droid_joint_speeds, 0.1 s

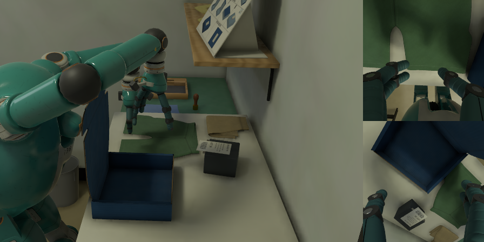R joints 134 65 -88 99 121 -95 -70, 445 -143 237, 0 0 -100, -67 74 0, 126, tips 0 -75 146, 12 74 147, -12 74 147. L joints 101 55 -62 126 -80 96 4, 355 91 91, 0 0 -100, 0 -100 0, 50, tips 0 34 145, 12 -33 146, -12 -33 146. Torso joints 446. Base. Camera 474 -1273 765, 4 90 -43, 100 -3 4

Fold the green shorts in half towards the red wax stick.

[0.01, -0.01, 0.00, 0.00, 0.00, 0.00, 0.01, 0.00, 0.000, 0.000, 0.000, 0.000, 0.000, 0.000, 0.000, 0.000, 0.000, 0.05, -0.29, -0.08, -0.19, -0.10, -0.01, 0.09, 0.60, 0.000, 0.000, 0.000, 0.000, 0.000, 0.000, 0.000, 0.000, 0.000, 0.000, 0.000, 0.000, 0.00]
